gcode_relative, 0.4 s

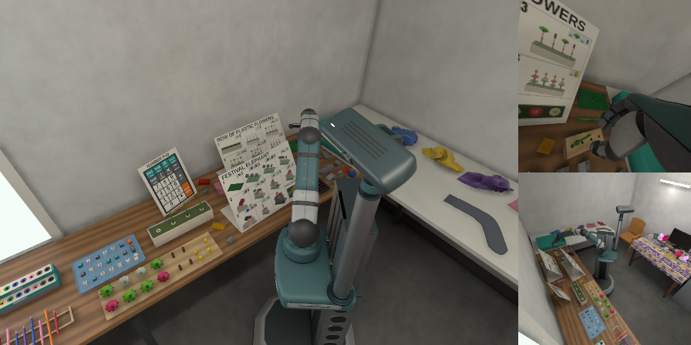R 16 -714 182, 0 9 -100, -8 -99 -9, 26, tips 15 26 124, 24 67 125, 6 67 125. Base. Camera 151 690 1192, 6 -75 -66, -100 -6 -3

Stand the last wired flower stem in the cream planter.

G91 G1 X2.5 Y-1.9 Z-8.5
